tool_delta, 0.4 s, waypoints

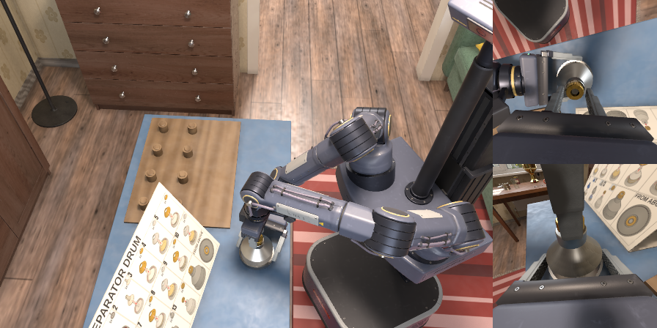R 26 1194 627, -37 42 -83, -92 0 40, 102. L 24 1110 626, 0 100 0, -37 0 -93, 42. Base. Camera 1213, 0 78 62, 100 0 0

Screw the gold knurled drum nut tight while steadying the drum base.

R500499500500500500489 L500499500500500400500
